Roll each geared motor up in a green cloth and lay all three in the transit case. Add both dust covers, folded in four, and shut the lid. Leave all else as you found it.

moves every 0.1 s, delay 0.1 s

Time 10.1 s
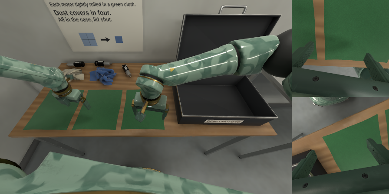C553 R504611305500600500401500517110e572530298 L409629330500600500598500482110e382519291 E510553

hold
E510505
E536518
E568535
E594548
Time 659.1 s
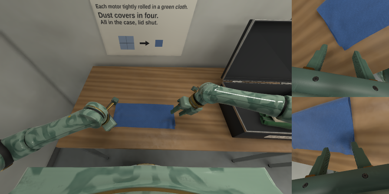C554 R541639320458591502591542499048e617564277 L455635311497593535568528432056e391591261 E500554

R483490522500500487508 L516498497495484496506
R477493521500500488500 L518499498495484496500
R471496520500500488507 L521499499496484496505
R468498518500500488500 L523499500496485496500
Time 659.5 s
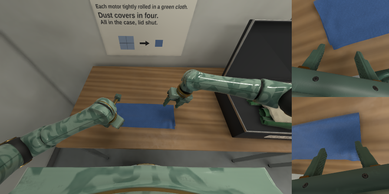C554 R533635330476597501597524499063e604562291 L462634310495596528584519449066e400596265 E500554

R467498518500500488507 L524499500496485495506
R468499518500500488500 L524500500495484495500
R469498517500501489500 L523500500496485496500
R475499510 L522499501497489497500
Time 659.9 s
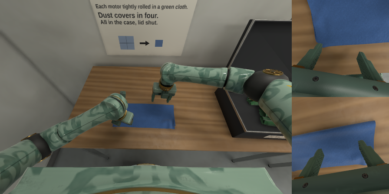C554 R519634338494600500600506499077e583560303 L472634310497598520595510469077e411599269 E500554

R481500502500500498503 L521499502498492498503
R485501498 L521499502498494498500
R485501498 L521499502498494498500
R485501499 L520499503498494498500
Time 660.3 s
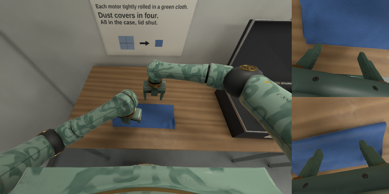C554 R510634341500600500600500498080e570560306 L481634311497599516598505482080e419600273 E500554

R485501499 L520500503499494498500
R485501498 L520499503499494498500
R485501498501500500504 L520499502499495498504
R485500498 L520499502498495498500
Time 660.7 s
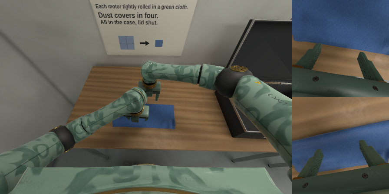C554 R504635340500600500600500498080e564561306 L490634312499599513600502491080e427600276 E500554

R486500498 L519499503498494498500
R492500499 L512499502
hold
hold
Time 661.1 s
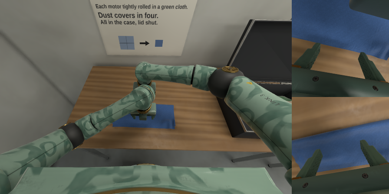C554 R498635340500600501600500498084e559561306 L497634313500599510600500498084e434600278 E500554

hold
hold
hold
R500509500 L500509500
R499519501499500500500e493508496 L500519500
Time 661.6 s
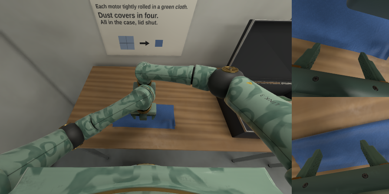C554 R498635340500600501600500498084e560561306 L497634313500599511600500498084e434600278 E500554

R499523501e491510496 L500523501501500500500
R499522501 L500522501
R500522501 L499522501
R500522500 L499522501
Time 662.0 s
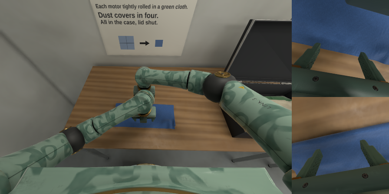C554 R498644340500600500600500498084e556565304 L498643314500599511600500498084e434602275 E500554

R500522501 L500522500
R499520501 L500520500
R499512500 L500512500
L500504500
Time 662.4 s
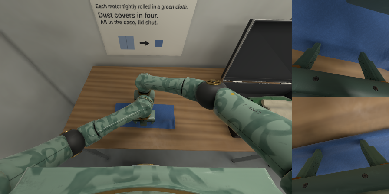C554 R498654341500600499600500498084e552571301 L497652314500599511600500498084e434603273 E500554

L500500500
hold
R500500500
R500502500 L500501500
